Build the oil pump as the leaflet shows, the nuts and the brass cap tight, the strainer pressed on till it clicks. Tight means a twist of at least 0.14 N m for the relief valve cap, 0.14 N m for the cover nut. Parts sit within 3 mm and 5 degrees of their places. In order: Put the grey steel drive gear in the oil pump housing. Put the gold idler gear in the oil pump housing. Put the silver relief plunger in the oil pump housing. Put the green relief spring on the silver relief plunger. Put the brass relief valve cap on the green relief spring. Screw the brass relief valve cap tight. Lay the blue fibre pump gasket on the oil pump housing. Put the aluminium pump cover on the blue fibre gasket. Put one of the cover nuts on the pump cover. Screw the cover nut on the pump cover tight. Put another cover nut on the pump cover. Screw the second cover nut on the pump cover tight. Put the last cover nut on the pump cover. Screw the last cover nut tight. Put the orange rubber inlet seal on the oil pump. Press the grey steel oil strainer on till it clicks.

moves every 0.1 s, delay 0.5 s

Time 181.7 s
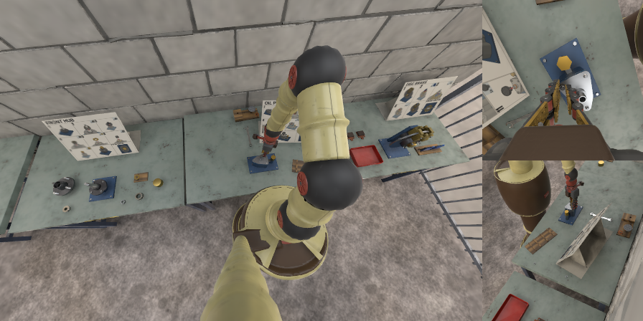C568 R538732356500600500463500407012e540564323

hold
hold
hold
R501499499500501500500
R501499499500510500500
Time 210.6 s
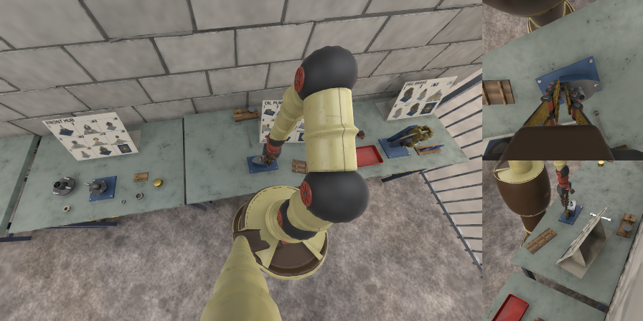C568 R540730342500600500402500520011e541560317

R500500499500542500500
R500500499500542500500
R500500499500542500500
R500500499500542500500
R500500499500543500500
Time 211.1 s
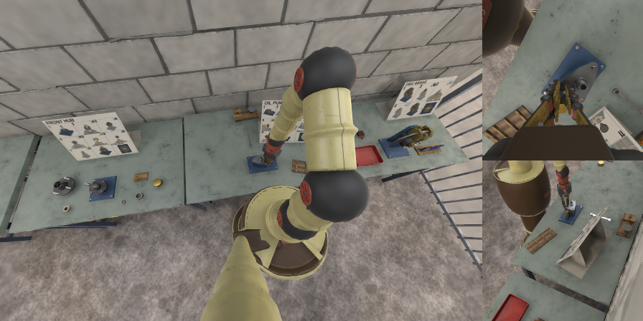C568 R540731343500600500434500575011e541560317

R500500499500543500500
R500500499500542500500
R500500499501542500500
R500499499501542500500
R500499499500542500500
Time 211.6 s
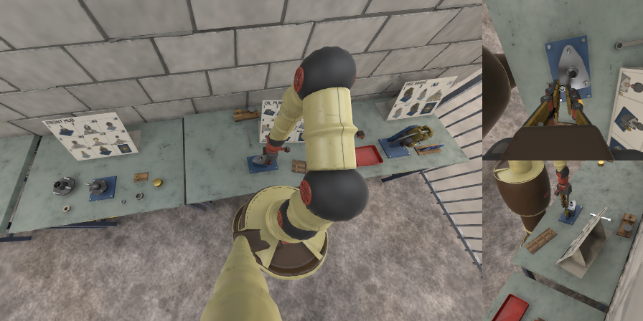C568 R540731343500600500507500600011e541560318

R500500499500542500500
R500500499500542500500
R500499499500542500500
R499499499500542500500
R499499499500542500500
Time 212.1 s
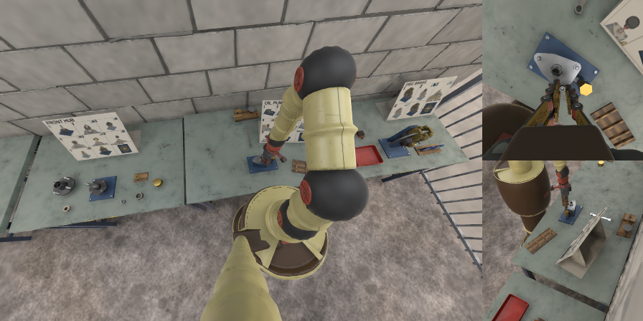C568 R540731343500600500577500564011e541560318

R499500499501542500500
R499500499501542500500
R499499499501542500500
R499499499500542500500
R499499500500542500500
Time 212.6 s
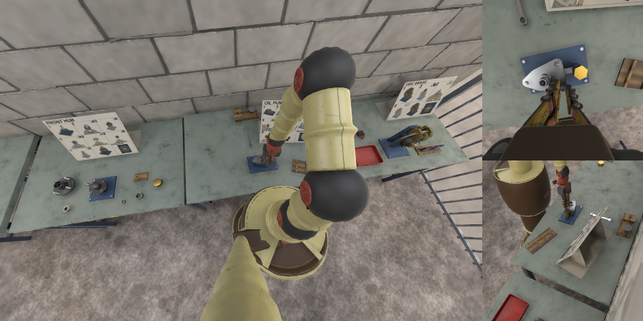C568 R540731342501600500600499490011e541561317

R500500500501542500500
R500500500501542500500
R500499500501542500500
R500499500501542500500
R500499500501543500500
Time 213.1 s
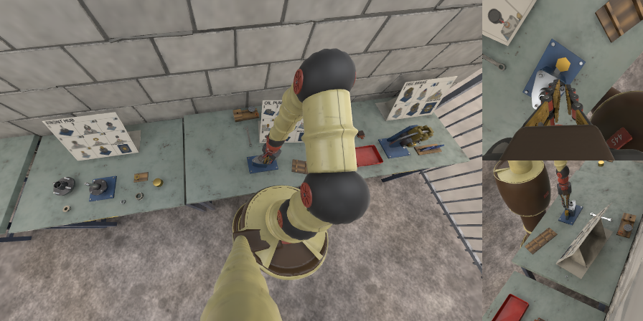C568 R540731342501600499563499422011e541561317

R500499500501543500500
R500499500501542500500
R500499500501542500500
R500499500501542500500
R500499500501542500500
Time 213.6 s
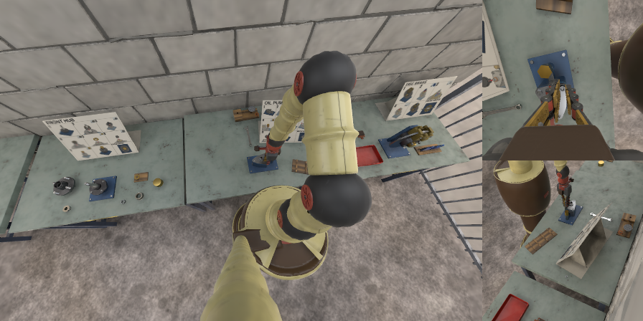C568 R540731343501600500488500401011e541561316

R500499500500542500500
R500499500500531500500
R500499500501514500500
hold
hold
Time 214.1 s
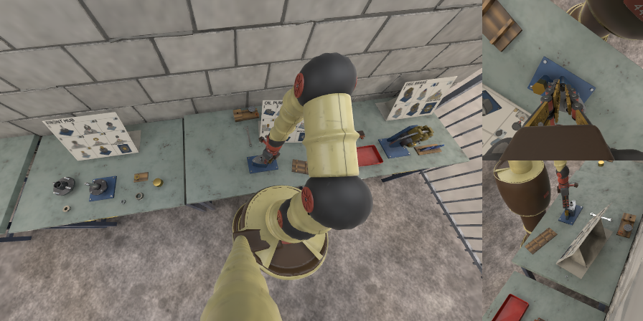C568 R540731343500600500421500439011e541561315

R500499500500499500514
R500499500500498500509
hold
R500499500501495500500
R500499500500475501500
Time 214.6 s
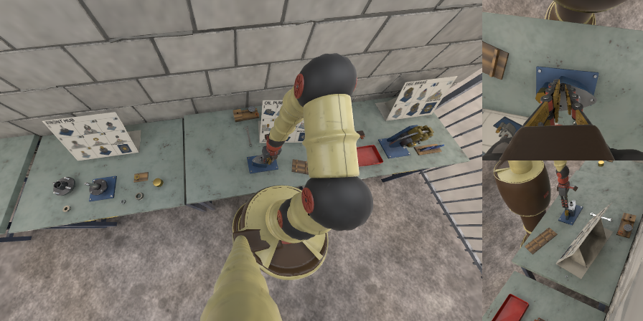C568 R540731343500600500404500472011e541562314

R501499498500454501500
R501498498500444500500
R501498498500442500500
R501498499500442500500
R501499499500442500500
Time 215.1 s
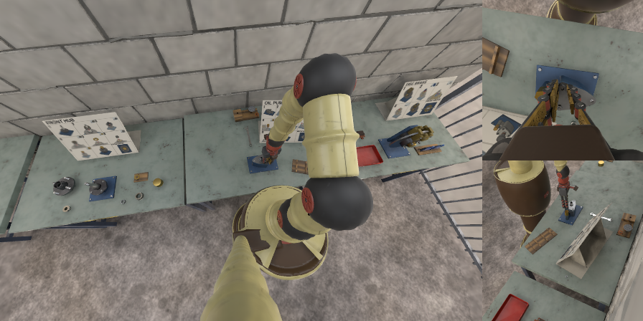C568 R540731343501600500407501464020e541562314

R501499499500442500500
R501499499499442500500
R500499497499442500500e500500503
R497499495499441501500
R498498498500441501500
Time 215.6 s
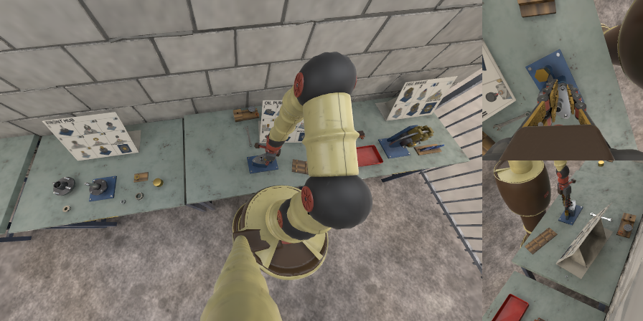C568 R540731343501600500485500401020e541561315

R500498499500442500500
R501499500500442500500
R502499500500442500500
R502498500500442501500e500500501
R501498499500442501500
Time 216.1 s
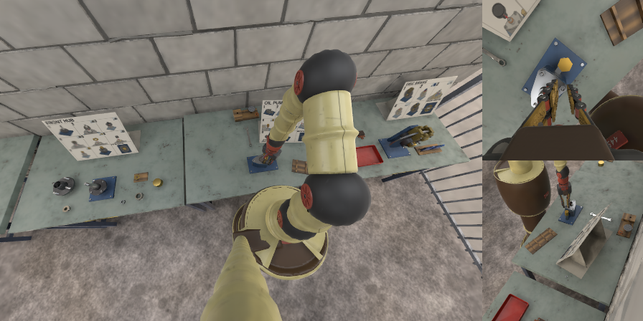C568 R540731342500600500581500441020e541561316

R500498499500442500500
R500499499500442500500
R500499499500442500500
R501499499500442500500
R501498499500442500500
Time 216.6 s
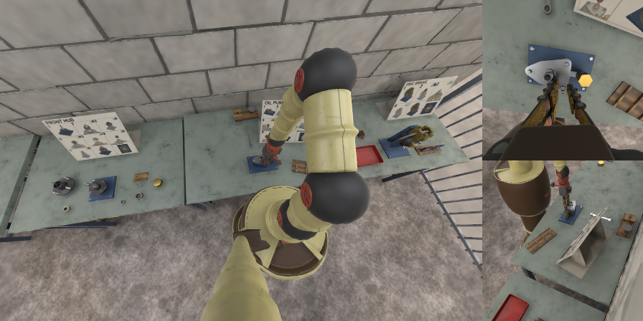C568 R540730343500600500590500544020e541560316

R501498499500442500486
R501499500500442500500
R502499501500446501500
R502499500500466501500
R501498500500488500500
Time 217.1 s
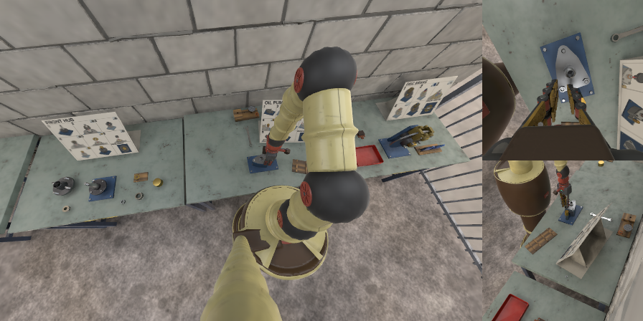C568 R540730343500600500502500600020e541560317

hold
hold
hold
R501498500
hold
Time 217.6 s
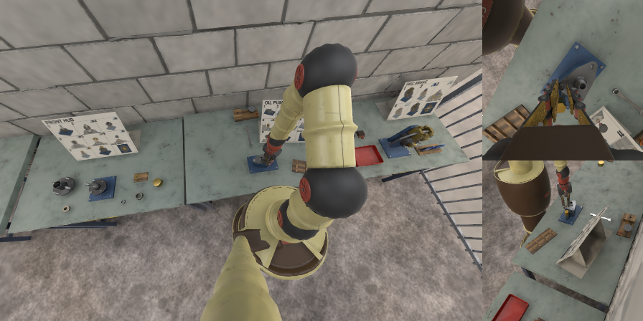C568 R540730343500600500427500568016e542560318

hold
R501498500501524500500
R502498499501548500500
R502498499500558500500
R501498499500559500500
R501498498500559500500
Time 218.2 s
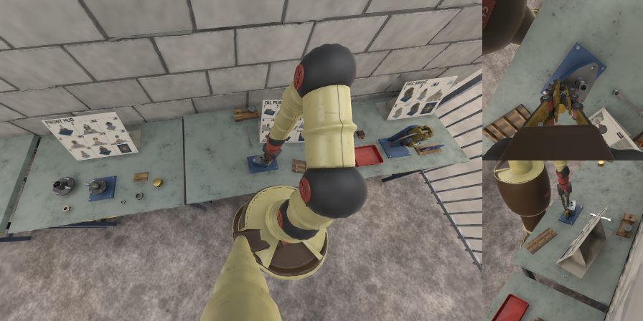C568 R540730343500600500426501568012e541560319

R501498498500558500500
R501498498500558500500
R500498498500558500500
R500498498500558500500
R499498498500558500500
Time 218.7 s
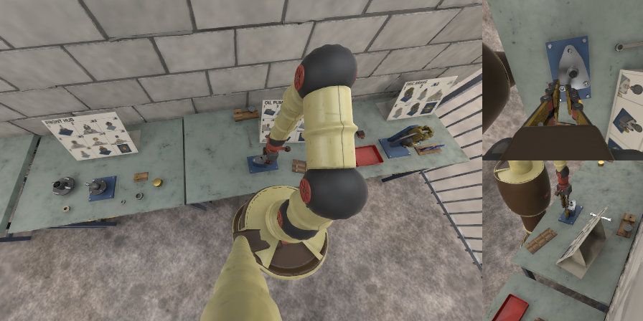C568 R541730343500600500507500600012e542560318

R499498498500558500500
R498498498500558500500
R498498498500559500500
R498499499500559500500
R498499499500558500500
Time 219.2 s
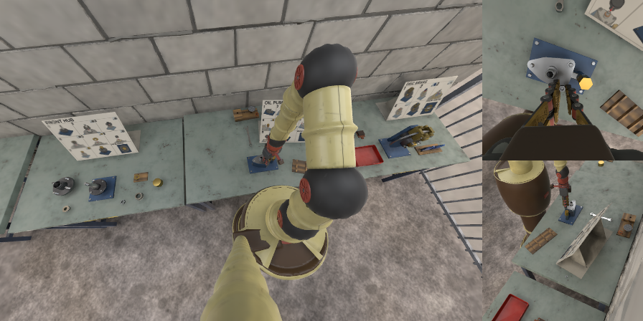C568 R540730342500600500592500540012e541560318

R498499500501558500500
R498499500501558500500
R498499501501558500500
R498499501501558501500
R498499501501558500500
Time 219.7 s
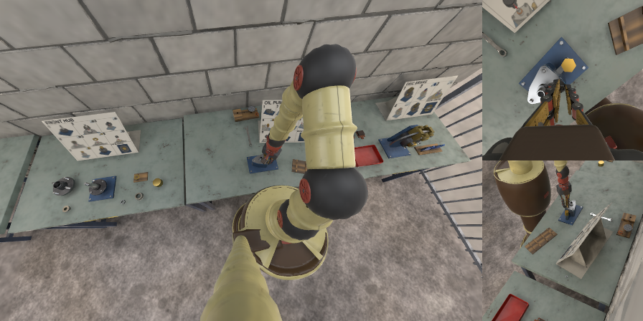C568 R540731342501600500577499436012e541560318

R499499502501558500500
R499499502501558500500
R500499502501558500500
R500499502501554500515
R500499501501534500508
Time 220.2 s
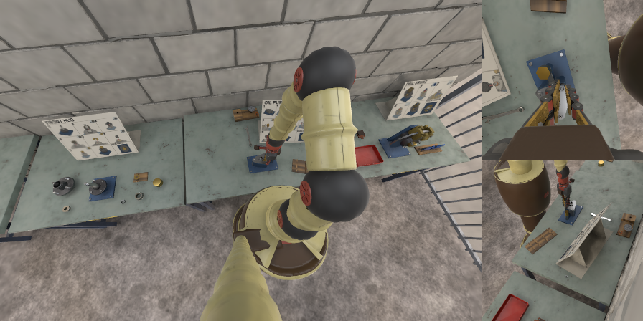C568 R540731342500600499479499402012e541560317

hold
R500498501
R500498499501495500500
R501498498501475500500
R502499497500454500500
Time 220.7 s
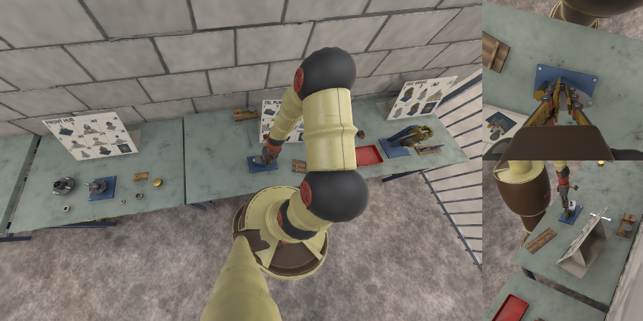C568 R540731343500600499405500467012e541561317

R502499497500444500500
R501499498500442500500
R501499499500442500500
R501498500500442500500
R501498500499442500500
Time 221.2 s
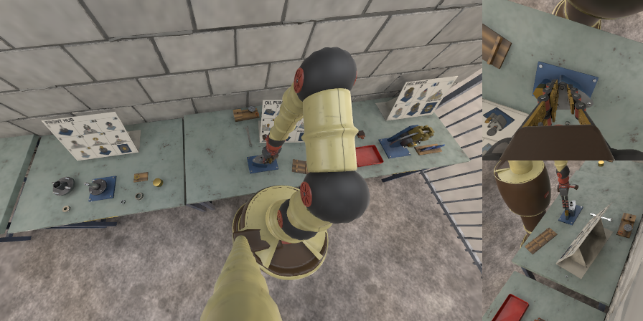C568 R540730343500600500415500448020e541560317

R501499499499442500500
R500499497499442500500
R497499495500442501500
R498498498500442501500
R500499499500441500500
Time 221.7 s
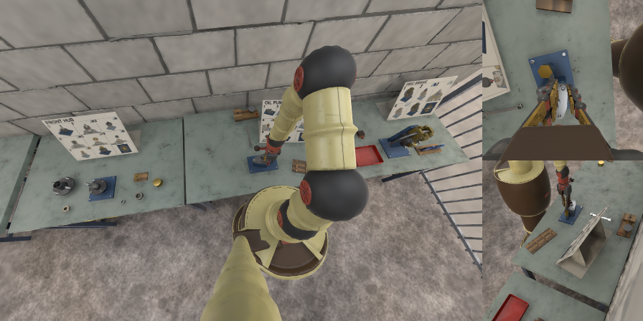C568 R540730343501600500506500400020e541560317

R501499500500441500500
R502499500500442500500
R502499500500442500500
R501499499500442500500
R500499499500442500500
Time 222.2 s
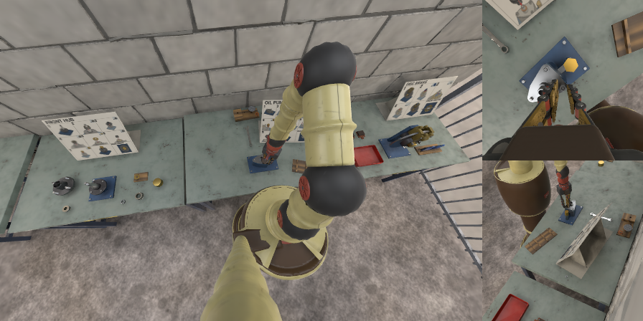C568 R540730342500600500591500459020e542560319

R500498499500442500500
R500498499500442500500
R501499499500442500500
R501499499500442500500
R501499499499442500487
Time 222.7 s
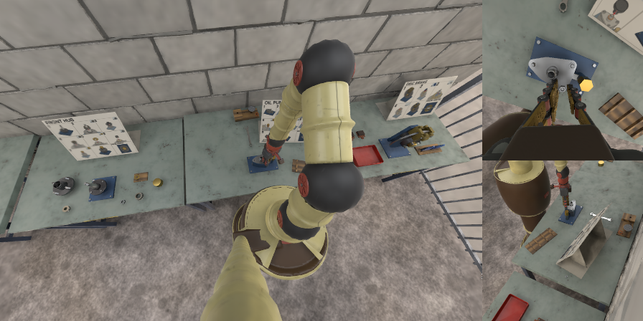C568 R540731343500600500578500562020e541559321

R501499500499442500500
R502499501500447501500
R502499500500467501500
Re501503488
R501499500501499500500e500504482
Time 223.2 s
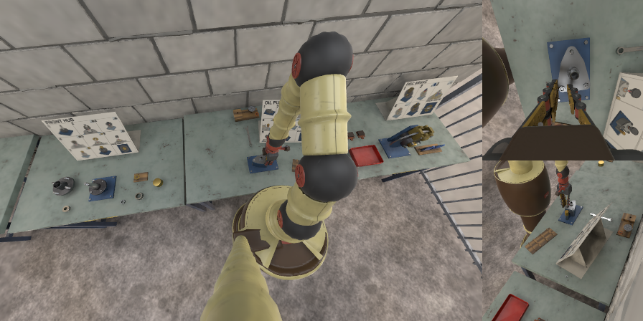C568 R540731342501600500481500598020e541559325

hold
hold
hold
hold
R501498500500521501500
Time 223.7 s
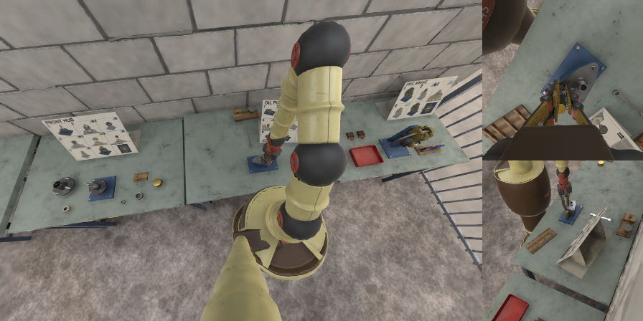C568 R541731342500600499427501568012e541558331

R501498500500542501500
R502498499500553500500
R501498499501557500500
R501498498501558499500
R501498498500558500500
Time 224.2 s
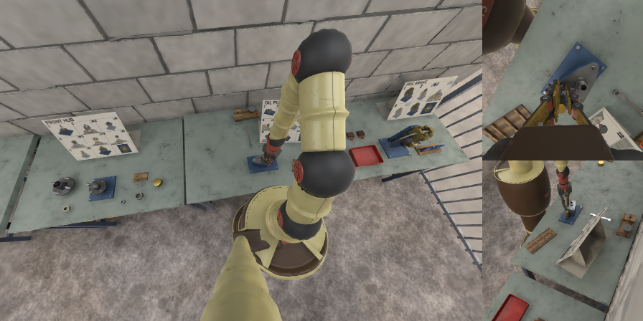C568 R541731343501600500429501571012e541558327

R501499498499558500500
R500499498500558500500
R500499498500558500500e499501501
R500499498500558500500e500502502
R499499498500557500500e499502502
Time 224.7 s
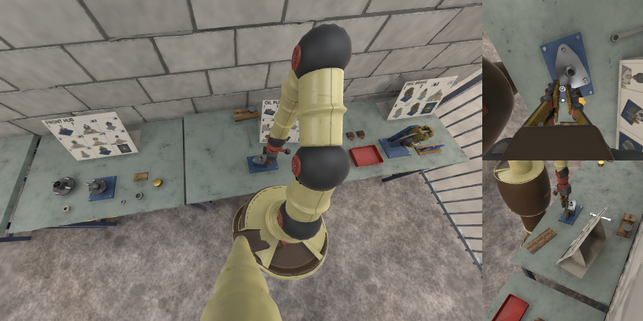C568 R541731342500600501523499597012e541558330

R499499498500557500500e499501502
R499499498501558500500e499501502
R498499498501558500500e499501502
R498499499501557501500e499501503
R498499499501557501500e500501504
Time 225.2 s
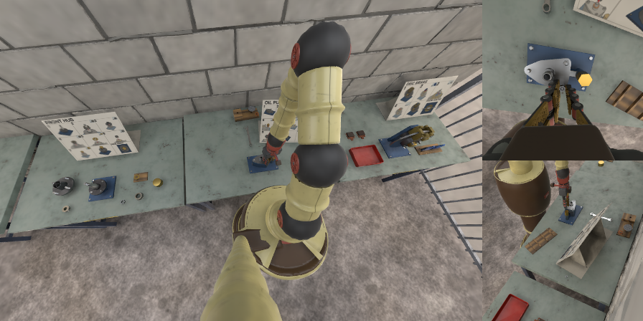C568 R540731342501600500597499524012e541558331

R498499500501557501500e499501504
R498499500501557501500e499501504
R498499500501558501500e499501503
R498499501501558500500e500501503
R498499501501557500500e499501503
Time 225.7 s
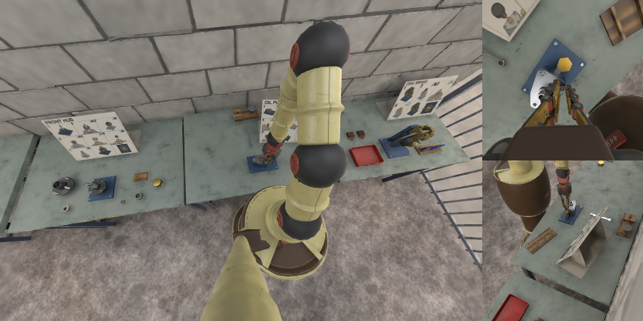C568 R540730342501600500566499425012e540557331

R499499502501557500500e500501503
R499499502501558500500e501501502
R500499502501557500515e500501501
R500499502501540500508e500501501
Re503509453
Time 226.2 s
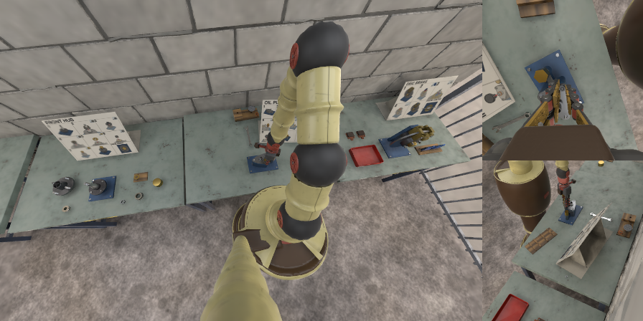C568 R540731342501600500463500407012e540558331

Re502509453
R500499500501498500500e502509453
R501498497501482500500e500500501
R501498496500458500500e501501501
R501499495500445500500e500501503
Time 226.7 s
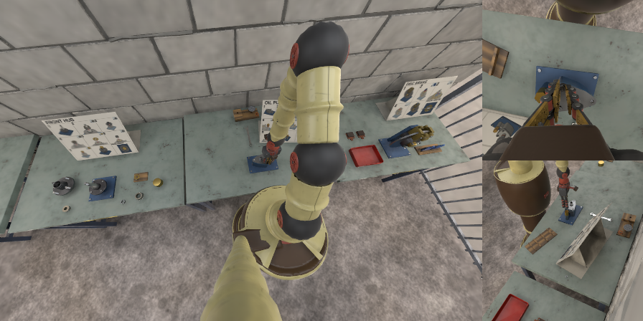C568 R540731343500600499404500471013e540558332

R501500497500442501500e500502504
R501500498500442501500e500502505
R501500498500443500500e499502505
R501500498500443500500e499502504
R501499498500443500500e500502504
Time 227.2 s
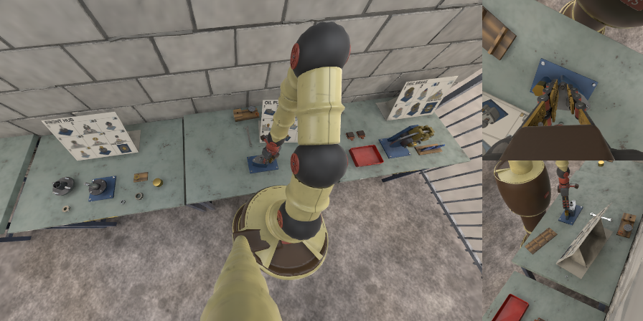C568 R540730343500600500423500436020e540558331

R500499497500443501500e499501505
R497500495499442501500e499502504
R498499498500442500500e499502504
R500499498500442500500e500502505
R501500499500443500500e500502505
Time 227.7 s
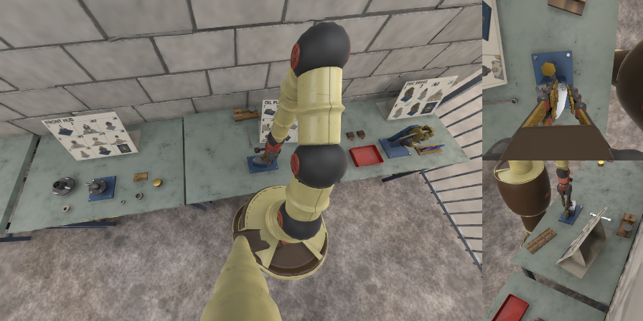C568 R540731343501600500521500402022e540558330

R502500499500443500500e500503504
R502500498500443500500e501502503
R501499498500443500500e501502501
R500499498500442500500
R500499498500442500500
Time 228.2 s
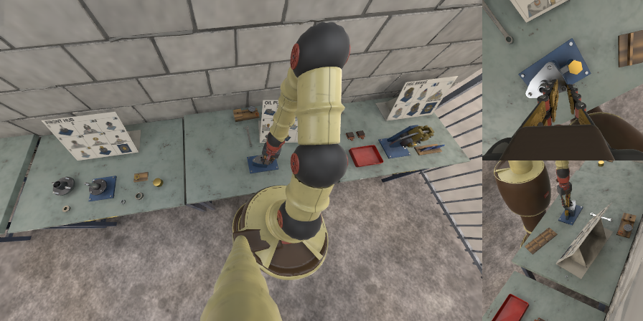C568 R540731343500600500597500474020e541558331

R500500498500443500500
R501500499500443500500
R501499499500443500500
R501499499500443500486
R501499499500445500500
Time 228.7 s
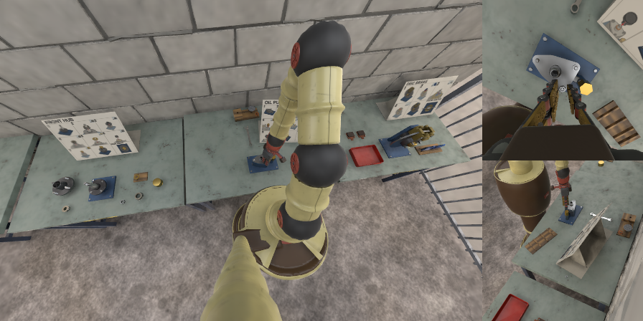C568 R540730343500600500567500574020e541557331

R501499500500448500500
R502498500500459500500
R502499499500480500500
R501499499500495500500
hold
